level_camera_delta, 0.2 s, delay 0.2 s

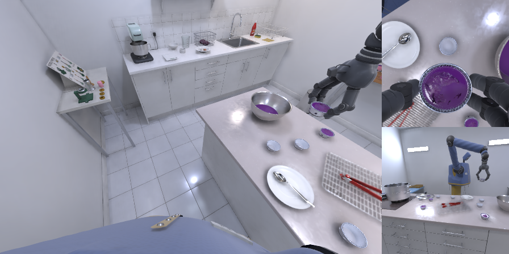R 531 332 405, 1 100 0, 12 0 99, 64, tips 0 -46 177, 15 42 178, -15 41 178. Base. Head 10 48. Camera 665, 0 75 66, 100 1 0

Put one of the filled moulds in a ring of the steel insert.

R501500499500500500485t500508499i500493499m500493499 B460444364
